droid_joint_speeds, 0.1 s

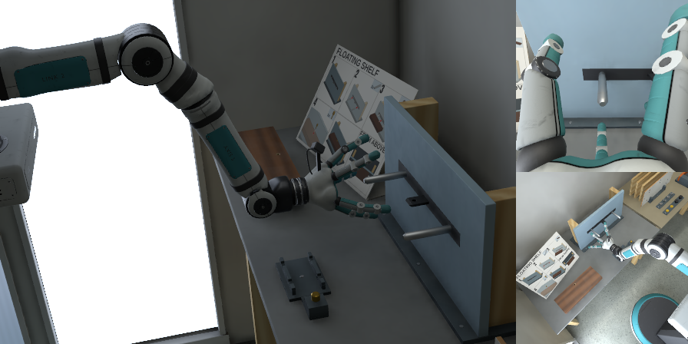R joints -3 80 77 4 -67 143, 861 33 170, 100 0 -1, -1 -59 -81, 158, tips 0 -91 147, 112 -36 130, 53 72 147, -53 72 147, -110 -35 132. Torso joints 899. Base. Camera 401 -1422 1002, 13 88 -46, 98 -19 -9

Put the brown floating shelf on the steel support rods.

[0.01, -0.15, 0.31, -0.01, -0.06, 0.00, 0.01, 0.000, 0.035, -0.002, 0.000, 0.000, 0.000, -0.028, -0.029, 0.003, 0.025, -0.023, 0.007, 0.000, 0.000, 0.000, 0.001, 0.000, 0.000, 0.00]
